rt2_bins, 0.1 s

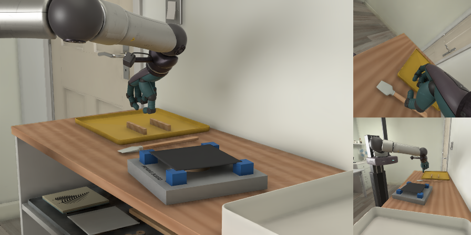R 489 212 97, 2 10 -99, -53 84 7, 15, tips 17 26 106, 17 68 108, 6 43 74, -10 40 66, -21 40 60. Base. Camera 455 -1273 419, 8 97 -22, 100 -8 0

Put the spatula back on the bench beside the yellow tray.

1 128 128 128 128 128 128 216 128 128 128 128 128 128 128 128 128 128 128 128 128 128 128 128 128 128
